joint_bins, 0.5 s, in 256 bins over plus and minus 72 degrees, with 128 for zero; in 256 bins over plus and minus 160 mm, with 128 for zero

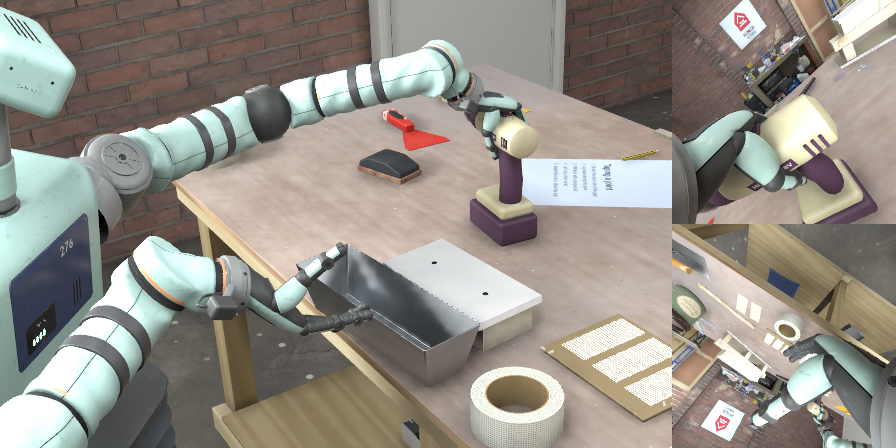R joints 84 67 -54 133 62 -67 -86, 515 -62 289, 84 47 27, 16 28 -95, 81, tips 13 -9 104, 18 87 105, 3 87 105. L joints 59 79 -31 62 77 -74 64, 607 619 161, 21 1 -98, -71 -68 -16, 27, tips 11 -9 104, 23 -53 105, 3 -45 98. Torso joints 233. Camera 776 -922 823, -27 85 -46, 96 26 -7

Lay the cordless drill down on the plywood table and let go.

128 128 128 128 128 128 128 255 128 128 128 128 128 128 128 128 128 128 128 128 128 128 128 128 108 125 152 133 131 116 131 127 117 134 128
